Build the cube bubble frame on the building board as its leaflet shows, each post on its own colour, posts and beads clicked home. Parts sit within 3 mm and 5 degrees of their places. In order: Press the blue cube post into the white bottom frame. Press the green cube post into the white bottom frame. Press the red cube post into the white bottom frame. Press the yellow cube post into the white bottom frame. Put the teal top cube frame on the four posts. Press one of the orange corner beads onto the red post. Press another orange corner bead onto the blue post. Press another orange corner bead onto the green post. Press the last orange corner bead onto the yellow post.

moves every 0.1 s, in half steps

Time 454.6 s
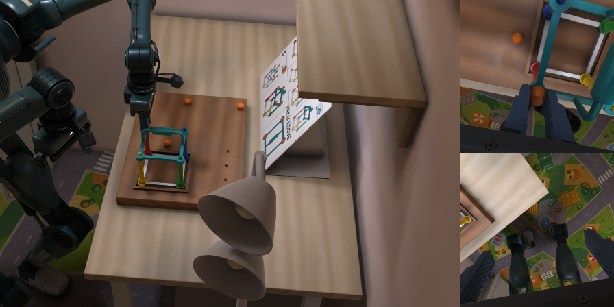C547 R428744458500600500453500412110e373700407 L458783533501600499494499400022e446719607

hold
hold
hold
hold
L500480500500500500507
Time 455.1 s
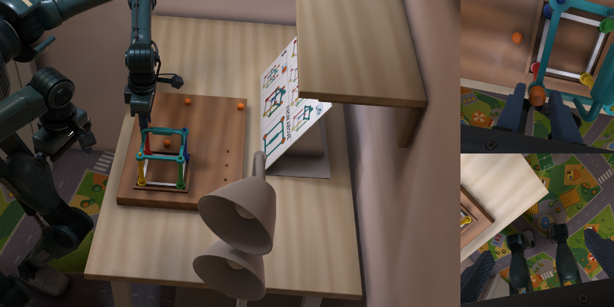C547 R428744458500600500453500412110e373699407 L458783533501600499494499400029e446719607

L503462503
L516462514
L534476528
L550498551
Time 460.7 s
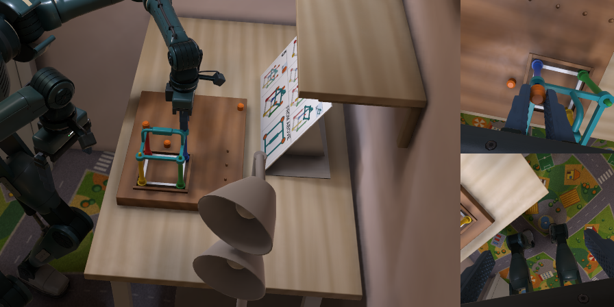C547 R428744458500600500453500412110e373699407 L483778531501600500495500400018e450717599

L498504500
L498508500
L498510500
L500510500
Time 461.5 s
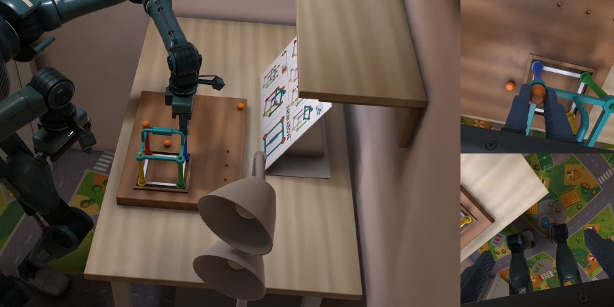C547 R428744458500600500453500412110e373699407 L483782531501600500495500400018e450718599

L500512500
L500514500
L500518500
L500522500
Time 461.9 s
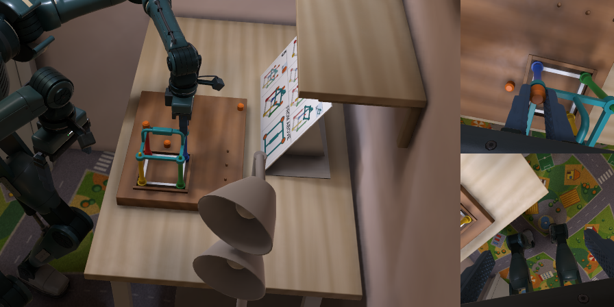C547 R428744458501600500453500412110e373699407 L483782531501600500495500400018e450719599

hold
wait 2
L498510500
L498502500500500502511
L498500500
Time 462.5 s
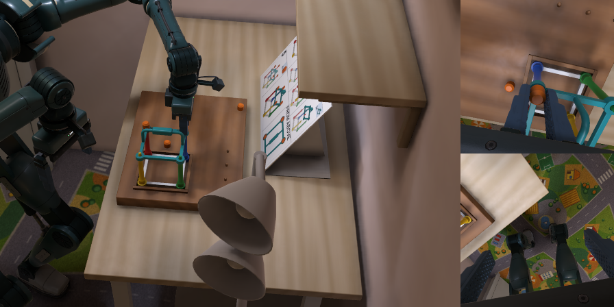C547 R428744458500600500453500412110e373699407 L483782531501600500495500400023e450719599

L500498500
hold
hold
hold
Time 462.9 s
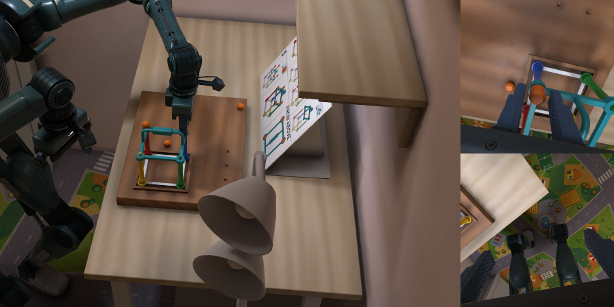C547 R428744458500600500453500412110e373699407 L483782531501600500495500400029e450719599

L500480500500500500507
L503464503
L522462513
L544476526
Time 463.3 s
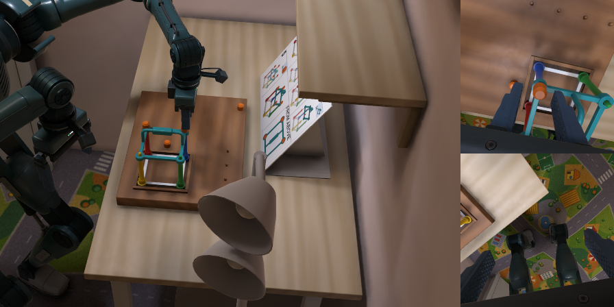C547 R428744458500600500453500412110e373699407 L486776533501600500495500400036e450718599

L568498547e497498505
L578516563
L579528575
L574536580
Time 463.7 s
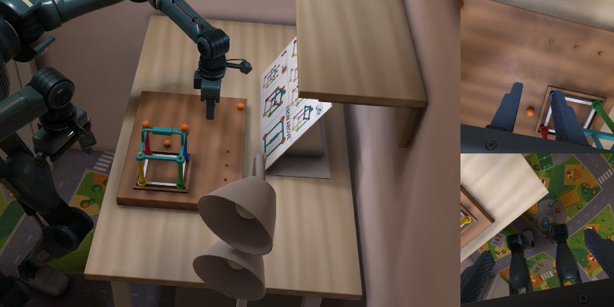C547 R428744458500600500453500412110e373699407 L501779547500600499495499400036e449719601

L568540586
L560542588
L552546590e496516509
L547550593e498516507
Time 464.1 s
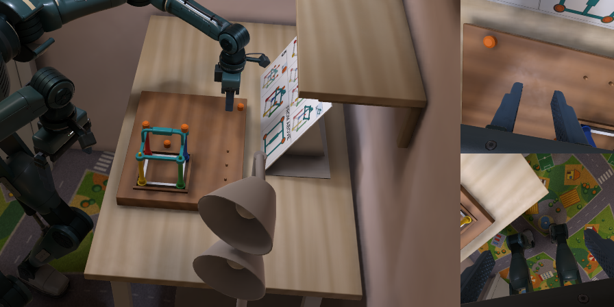C547 R428744458500600500453500412110e373699407 L513789566500600499495499400036e449723603

L542554590e497522505
L537558588e501524498
L531554571
L524546552
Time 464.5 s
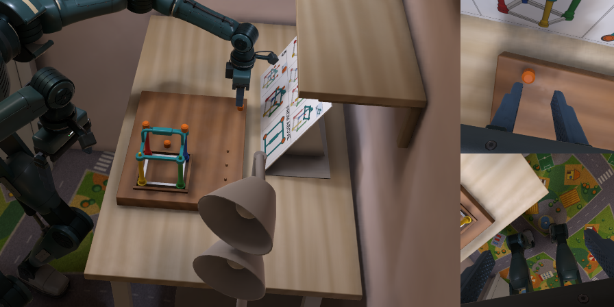C547 R428744458500600500453500412110e373699407 L521800583500600499495499400036e449728602

L513528528
hold
L501500498
L500500498
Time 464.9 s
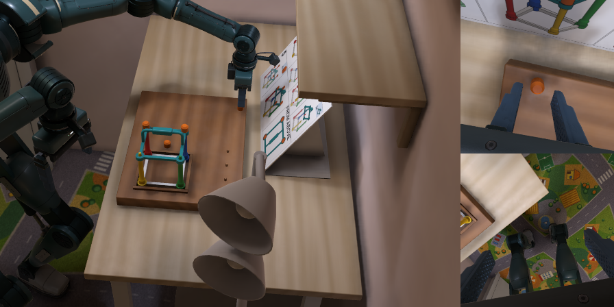C547 R428744458500600500453500412110e373699407 L522802585501600500495500400036e450730601

L500504500
L500518500
L500532498500500500494
L497534497
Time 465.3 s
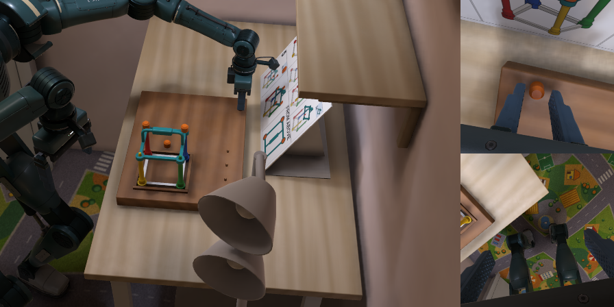C547 R428744458500600500453500412110e373699407 L522807585501600500495500400030e450732600

L500526498500500498500
L500514500
hold
hold
L498500500500500500470
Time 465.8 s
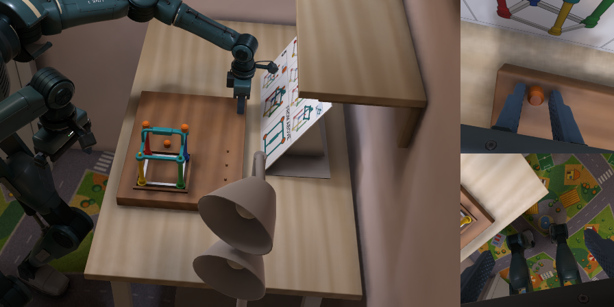C547 R428744458500600500453500412110e373699407 L522810584502600500495500400030e450733600

hold
hold
hold
hold
hold
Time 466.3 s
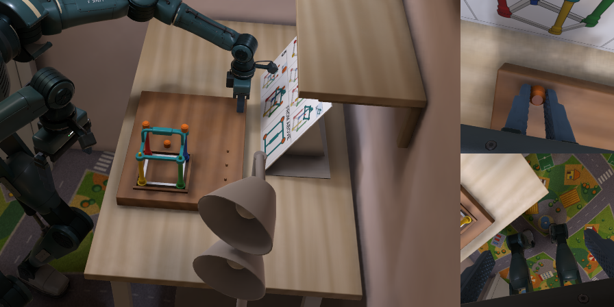C547 R428744458500600500453500412110e373699407 L521810585502600500495500400018e450733600

L500480500
L501462496
L498448476500508500500
L491448451500516500500
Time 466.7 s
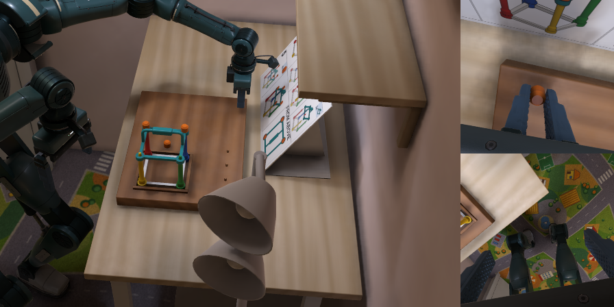C547 R428744458500600500453500412110e373699407 L521803583502600500493500400018e450730601

Re500500500 L483450424500522500500e503470495
L475454409500526500500
L469458403500526502500
L466460401500526502500
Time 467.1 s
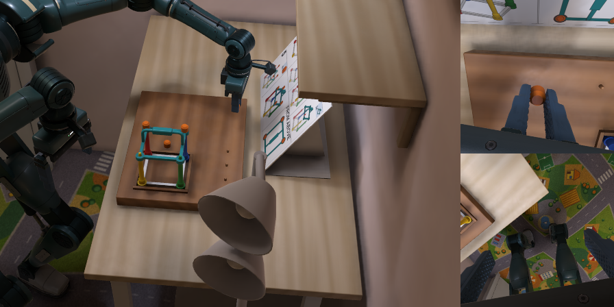C547 R428744458500600500453500412110e373699407 L516793565502600500476500403018e450725600

L462462402500526500500
L459466403500526500500
L455466406498526500500e511478472
L453468407499526502500
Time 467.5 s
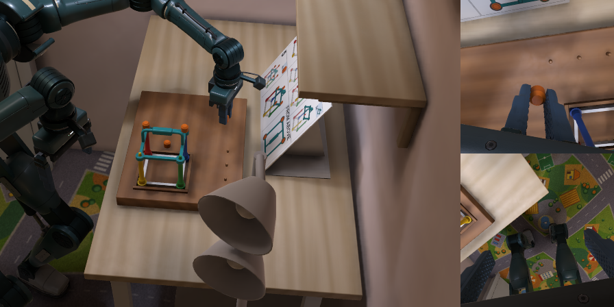C547 R428744458500600500453500412110e373699407 L508785544502600499457500410018e452722595

L447470408500526500500
L443472407500526500500
L442472410500526500500
L440476412500526502500e511482454
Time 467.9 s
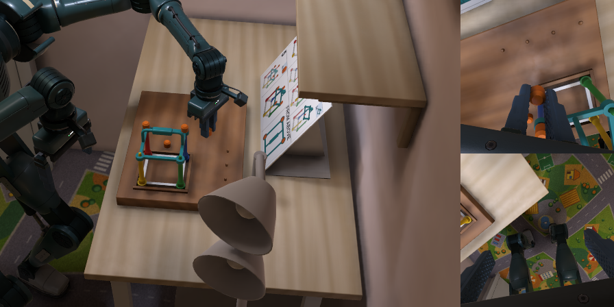C547 R428744458500600500453500412110e373699407 L497779525502600499441501419018e455718588

L437482415500526502500e509482454
L436488421498524500500e507484457
L448500441498520500500
L463512462498514500500
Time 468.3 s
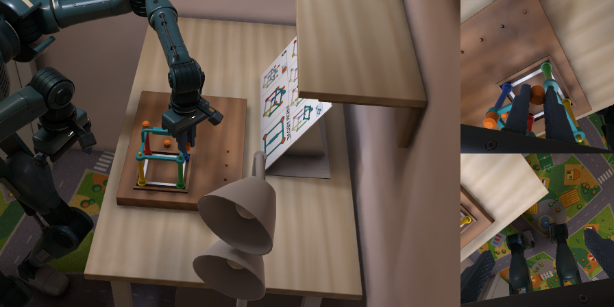C547 R428744458500600500453500412110e373699407 L484777509502600499428501431018e457715579

L481512482
L494504493500502500500
hold
hold
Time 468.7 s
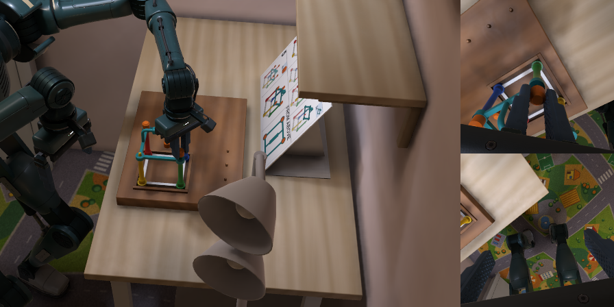C547 R428744458500600500453500412110e373699407 L482778506501600499426500433018e457716577

hold
hold
hold
L502500501
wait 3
L498500500
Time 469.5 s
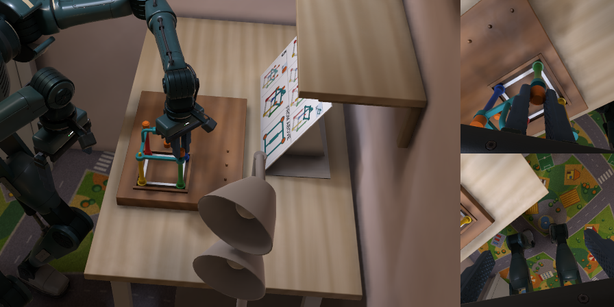C547 R428744458500600500453500412110e373699407 L482778506501600499426500433018e457716577

L496502501
L496504501
L499506502
L500508502
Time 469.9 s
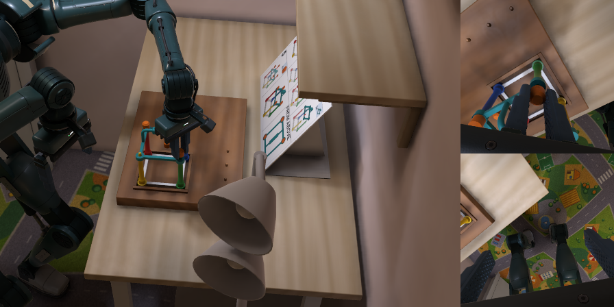C547 R428744458500600500453500412110e373699407 L482779507501600499426500433018e457716578

L500510500
L500512498
L500512500
L500510500
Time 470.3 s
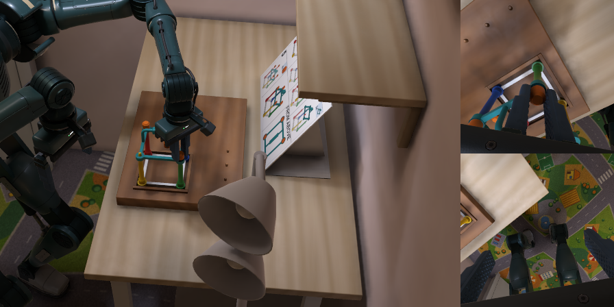C547 R428744458500600500453500412110e373699407 L482781507501600499426500433018e457717578

L498510500
L498510500
L500512500
L500516500
L499522502
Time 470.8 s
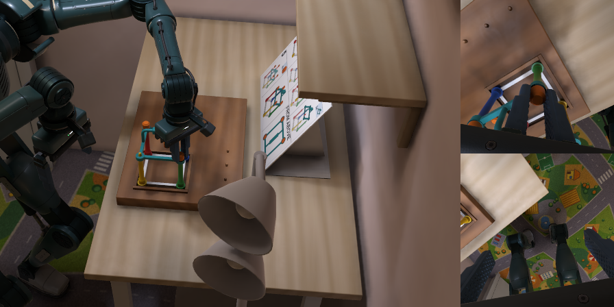C547 R428744458501600500453500412110e373699407 L482782506502600499426501433018e457718578

L499522502
hold
hold
L499512502
L499504502500500502511
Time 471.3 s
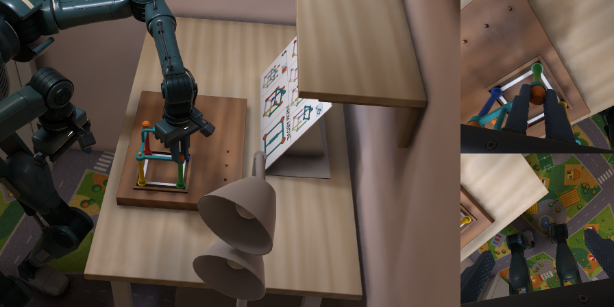C547 R428744458500600500453500412110e373699407 L482782506502600498426500433018e457718578

L499502502
hold
hold
hold
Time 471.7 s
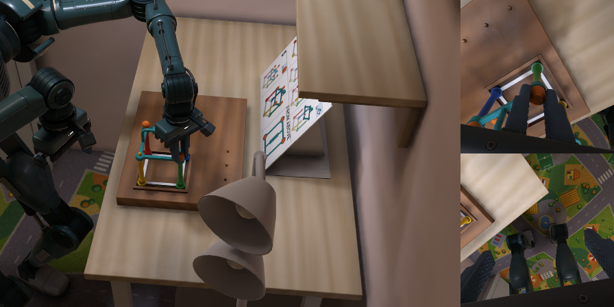C547 R428744458500600500453500412110e373699407 L482782507502600498426500433020e457718578

hold
hold
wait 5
L500500498
hold
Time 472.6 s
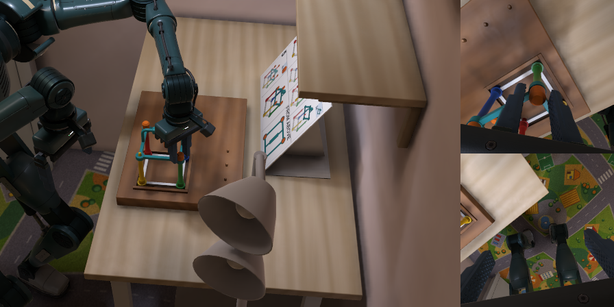C547 R428744458500600500453500412110e373699407 L482782507501600499426500433029e457718578

hold
hold
L500480500500500500507
L501460504500502500500
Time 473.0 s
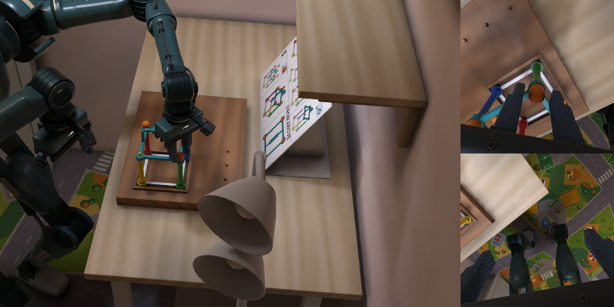C547 R428744458500600500453500412110e373699407 L482780506501600498426500433036e457718578

L507440519500510498500
L510436541498518499500
L511440567493522498500e479480570
L503458586493524498500e471490588
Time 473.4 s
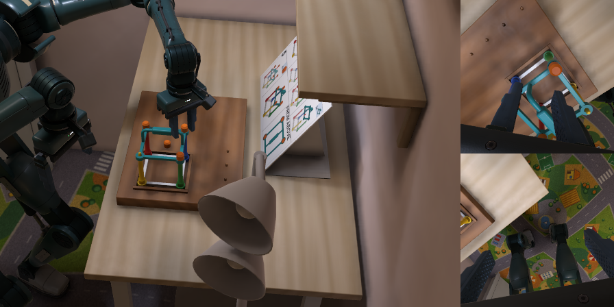C547 R428744458500600500453500412110e373699407 L483767517503600495418500443036e454714587

L493484595493526498500e465508596
L481512596495526497500e459524597
L472542586495526497500e455532590
L467562571493526498500
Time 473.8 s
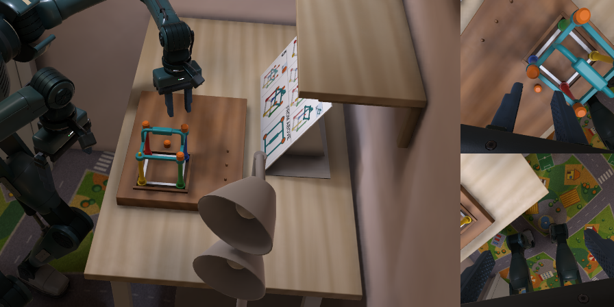C547 R428744458500600500453500412110e373699407 L479772536504599490408500460036e445717607

L464580555494526500500
L465588542493526498500
L472596528493524498500
L477596516495524497500
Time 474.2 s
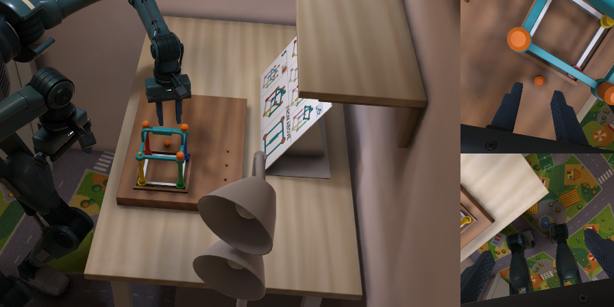C547 R428744458500600500453500412110e373699407 L472791544504599484403500478036e437725618

L486586508495520497500
L492568502496516499500
L498538499498510499500
hold
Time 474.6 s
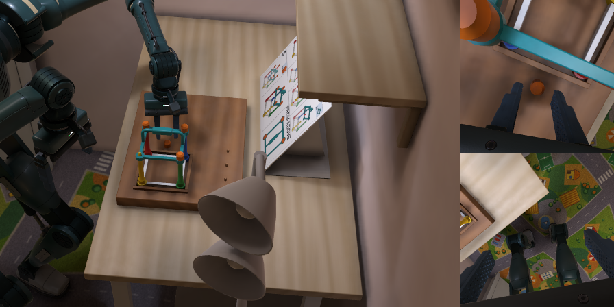C547 R428744458500600500453500412110e373699407 L471803544503598482401501488036e437729619

L500500500500500500500
hold
L500502500
L500516498e507498494
L500530498500500500494e508498492
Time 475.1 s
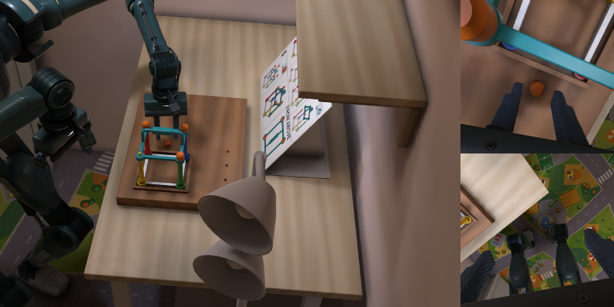C547 R428744458500600500453500412110e373699407 L471804544503598482401501488036e437729618

L500530500
L500524500
L500514498
hold
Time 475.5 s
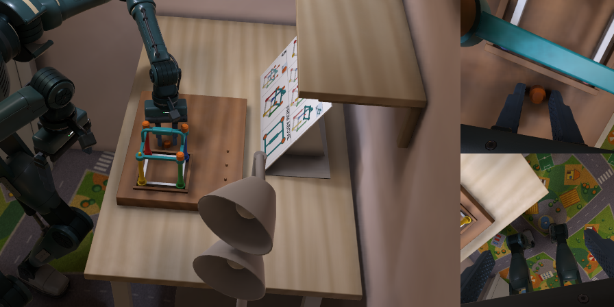C547 R428744458500600500453500412110e373699407 L471809544503598482401501488030e438729617

hold
L500500500500498500470
hold
hold
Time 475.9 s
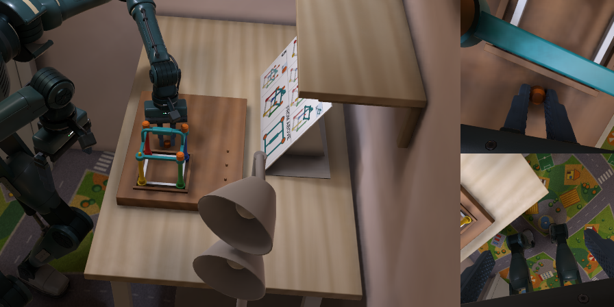C547 R428744458500600500453500412110e373699407 L471809544503598482401501487019e439729617

hold
hold
hold
L500480502
L500458502
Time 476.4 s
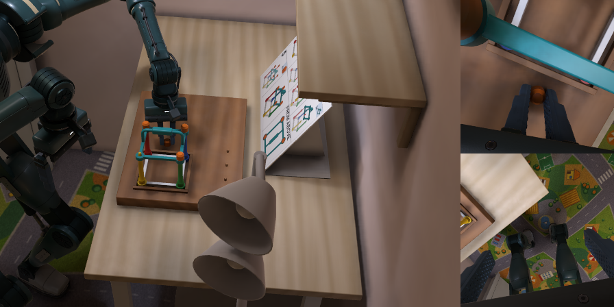C547 R428744458500600500453500412110e373699407 L471806544503598482401501487018e438729617

L500428500
L497410497
L495396489
L494394483
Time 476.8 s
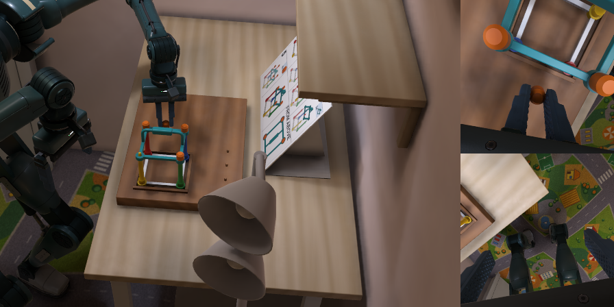C547 R428744458500600500453500412110e373699407 L470787542504598482401501487018e436726620

L490396470
L484404455e524466471
L475418436
L469438421
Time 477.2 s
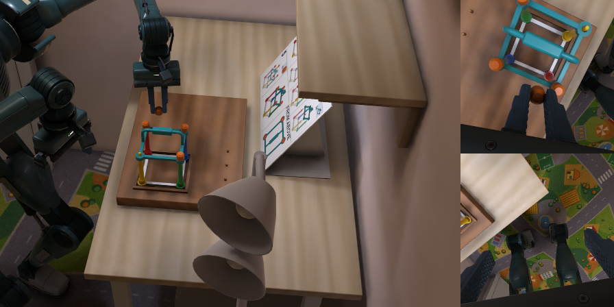C547 R428744458500600500453500412110e373699407 L466768532503598482401501487018e440719614

L464468408
L463496404
L466530410e540486424
L472552425
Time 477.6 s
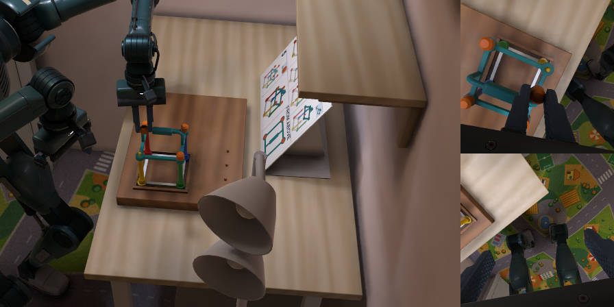C547 R428744458500600500453500412110e373699407 L459769512503598483401501487018e450715599

L480558454
L491552480
L497530495
L500510498
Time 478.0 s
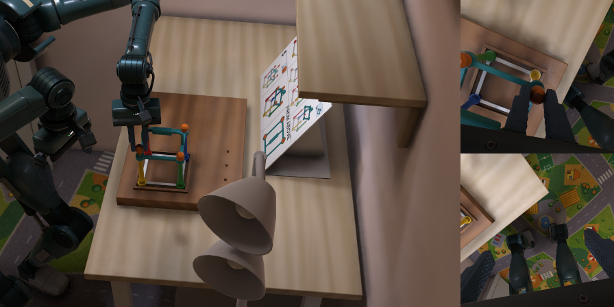C547 R428744458500600500453500412110e373699407 L457777508503598482401501487018e453717592

hold
hold
L500502500
L500506500
L500510502
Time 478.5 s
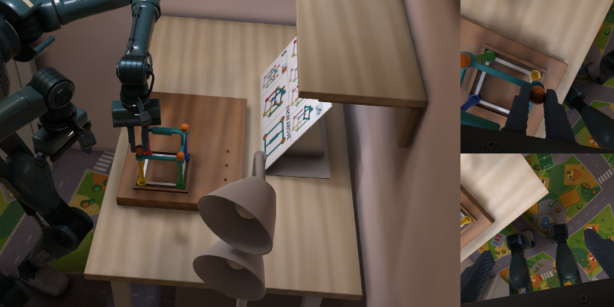C547 R428744458500600500453500412110e373699407 L457778508503598482401501487018e453718592

L500510502
L500512500
L500512500
L500512500
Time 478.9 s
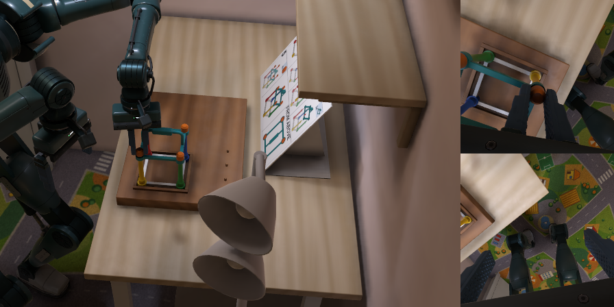C547 R428744458500600500453500412110e373699407 L457781508503598482401501487018e453719592

L500510500
L500512500
L500514500
L500520502
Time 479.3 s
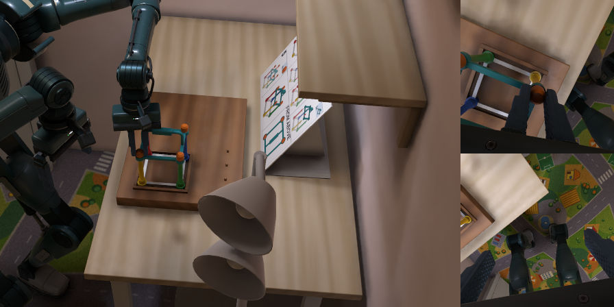C547 R428744458501600500453500412110e373699407 L457781507503598481401501487018e453719592

L500524502
L500524502
hold
hold
hold
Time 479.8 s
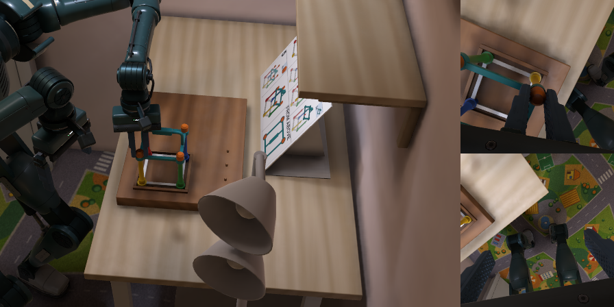C547 R428744458501600500453500412110e373699407 L457782507504598481401501487018e453720592

L500510502
L500502502502500501511
L500500502
hold
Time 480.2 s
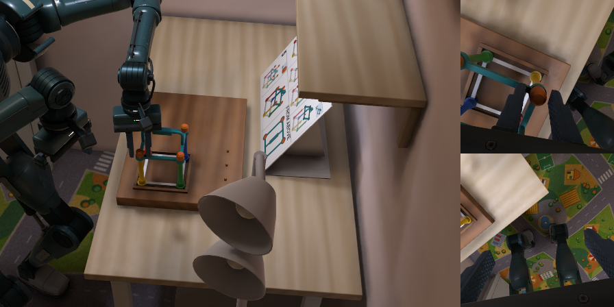C547 R428744458500600500453500412110e373699407 L457783508503598482401500487029e453720592

hold
hold
L500500500
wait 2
L500482502500500500511
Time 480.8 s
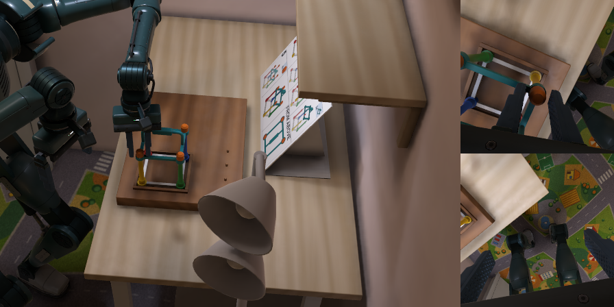C547 R428744458500600500453500412110e373699407 L457782508503598482401500487030e453720592

L499458502e495478505
L499430502502500500500e494462500
L500414502506500500500
L500402500507500502500
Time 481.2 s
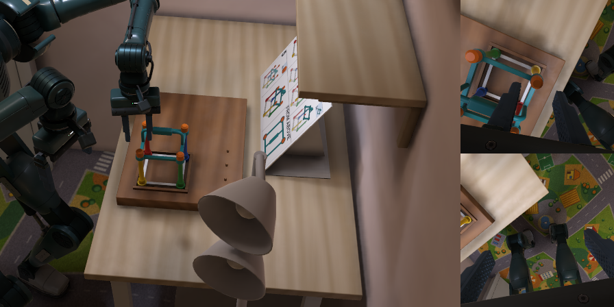C547 R428744458500600500453500412110e373699407 L457767508503599484401501487040e452713592

L500398500507500502500
L500398500506500500500
L500406500508500500500
L500436500e495466481
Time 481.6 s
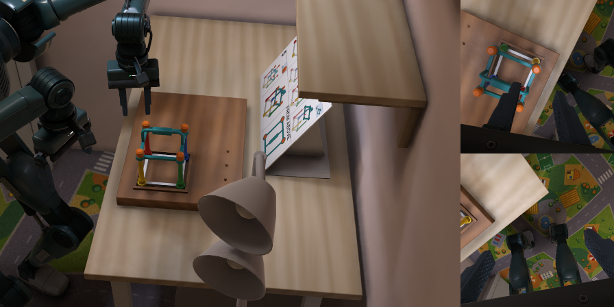C547 R428744458500600500453500412110e373699407 L456746508502599489401501487040e451705589

L500468498504500501500
L500490500
hold
hold
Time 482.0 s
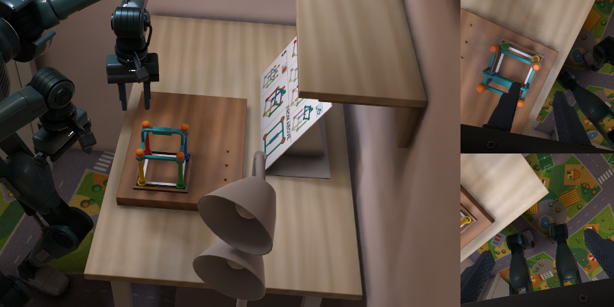C547 R428744458500600500453500412110e373699407 L456744508502600490401500487040e451702587

hold
hold
hold
hold
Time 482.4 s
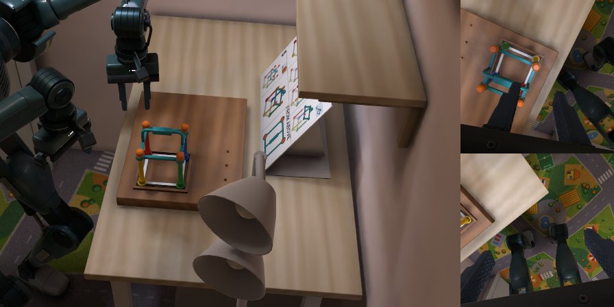C547 R428744458500600500453500412110e373699407 L456744508502600490401500487040e451702587

hold
